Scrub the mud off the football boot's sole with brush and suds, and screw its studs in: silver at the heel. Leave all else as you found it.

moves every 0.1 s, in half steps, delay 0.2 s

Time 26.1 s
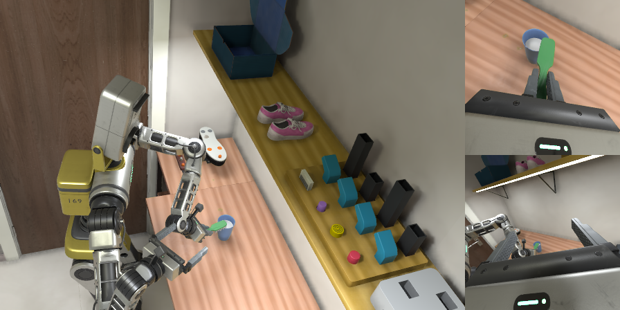C541 R505754443562507579579498438110e454820407 L526856522562566541555501416018e502786562

L502590479498514501500e484582495
L501584494500512500500e484574505
L501570502e484558505
L500556503
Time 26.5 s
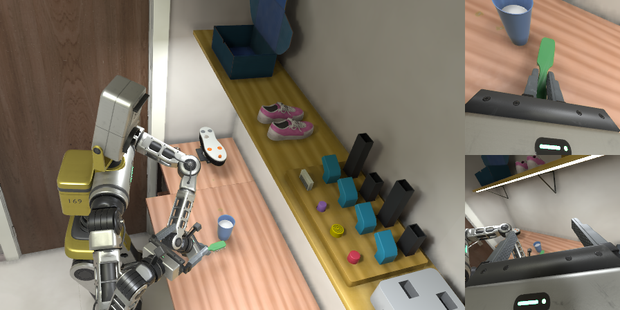C541 R505754443561507579579498439110e454820407 L526875516566567534546500411018e498802559

L498540501
L498526501e491522502
L500512500e495514504
hold
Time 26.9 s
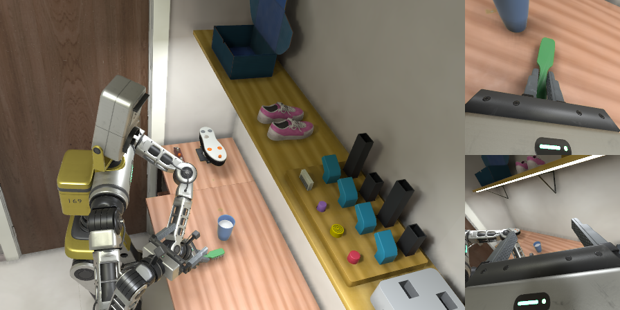C541 R505754443561507579579498439110e454820407 L526884516567567534545500411018e495809558

hold
L499484498
L497464500
L496446501497498502500
